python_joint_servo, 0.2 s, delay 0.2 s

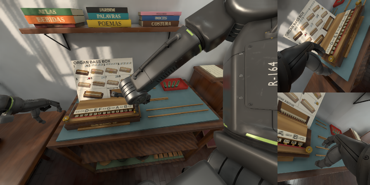R joints 148 22 -142 133 90 -68 137, 418 -168 166, 0 0 -100, 70 -71 0, 54, tips 12 6 105, 20 73 105, 5 73 105, -9 34 55, -18 33 50. L joints 121 61 -122 105 108 -46 -9, 528 227 167, 0 0 -100, -70 72 0, 55, tips 12 -5 104, 20 -73 105, 5 -73 105, -8 -34 56, -18 -33 50. Torso joints 621. Base. Head -24 40. Camera 131 -34 521, 70 -31 -64, -41 -91 0
right.servo_j([2.585, 0.378, -2.479, 2.329, 1.579, -1.186, 2.385])
right.gripper.move(0.054)
right.move_thumb(0.012, 0.006, 0.105)
right.move_index(0.020, 0.073, 0.105)
right.move_middle(0.005, 0.073, 0.105)
right.move_ring(-0.009, 0.034, 0.055)
right.move_little(-0.018, 0.033, 0.050)
left.servo_j([2.118, 1.061, -2.130, 1.837, 1.890, -0.794, -0.153])
left.gripper.move(0.055)
left.move_thumb(0.012, -0.005, 0.104)
left.move_index(0.020, -0.073, 0.105)
left.move_middle(0.005, -0.073, 0.105)
left.move_ring(-0.008, -0.034, 0.056)
left.move_little(-0.018, -0.033, 0.050)
torso.move(0.621)
base.move(0.000, 0.000, 0.000)
head.move(-0.419, 0.697)

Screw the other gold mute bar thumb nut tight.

finish()
